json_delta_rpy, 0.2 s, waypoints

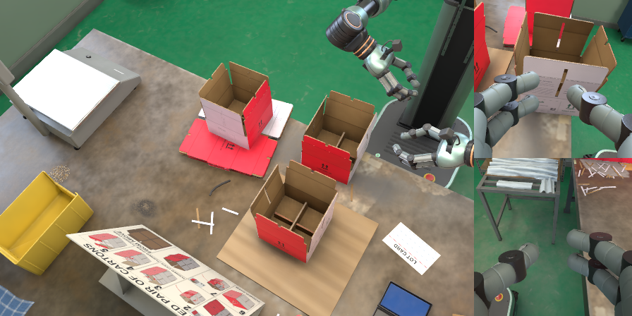R 435 -35 228, 0 87 -50, 99 6 10, 24, tips 0 -21 146, 12 20 147, -12 20 146. L 602 13 228, 0 -90 -44, -99 -5 11, 24, tips 0 21 146, 12 -20 147, -12 -20 147. Base. Camera 1238 77 1151, -37 -36 -85, -55 83 -12

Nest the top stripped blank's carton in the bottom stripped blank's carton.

{"right": {"position": {"x": 0.1, "y": 0.4, "z": 0.0}, "rotation": {"roll": -0.1, "pitch": 0.1, "yaw": -0.1}, "thumb": {"thumb_x": 0.0, "thumb_y": 0.2, "thumb_z": 0.0}, "index": {"index_x": 0.0, "index_y": 0.2, "index_z": -0.5}, "middle": {"middle_x": 0.0, "middle_y": 0.0, "middle_z": 0.1}}, "left": {"position": {"x": -0.1, "y": 0.6, "z": 0.1}, "thumb": {"thumb_x": 0.0, "thumb_y": -0.1, "thumb_z": 0.0}, "index": {"index_x": 0.0, "index_y": -0.1, "index_z": -0.1}, "middle": {"middle_x": 0.0, "middle_y": -0.1, "middle_z": -0.1}}, "base": {"forward": 0.5, "left": -1.8, "turn_left": 0.0}}
